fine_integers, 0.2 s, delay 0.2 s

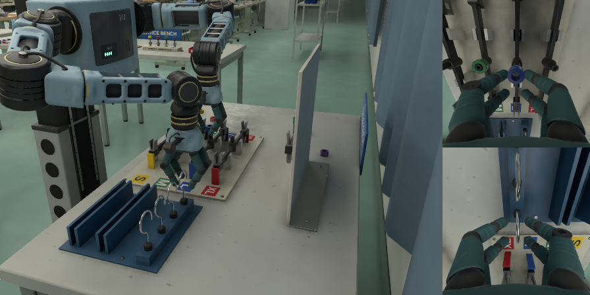R 462 -256 83, 0 0 -100, -100 -4 0, 26, tips 19 -21 131, 19 21 131, -19 21 131, -19 -21 131. L 409 6 110, 0 0 -100, 100 4 0, 22, tips 19 19 131, 19 -20 131, -19 -19 131, -19 17 131. Base. Camera 827 -992 523, -32 86 -40, 94 35 0
46229,-25570,8250,-22630,21771,54,2562,1882,-2052,13061,1857,2130,13098,-1857,2113,13103,-1857,-2091,13076,40948,623,10984,-21742,-22673,32,2200,1877,1852,13135,1857,-1968,13096,-1857,-1939,13064,-1857,1674,13067,0,0,0

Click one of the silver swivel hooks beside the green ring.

46811,-24380,8292,-22342,22022,-29,2601,1882,-2047,13064,1857,2122,13104,-1857,2053,13087,-1857,-2081,13081,42139,1937,11006,-22002,-22399,37,692,1877,1669,13092,1857,-1713,13018,-1857,-1904,13072,-1857,1613,13074,-996,-1861,201
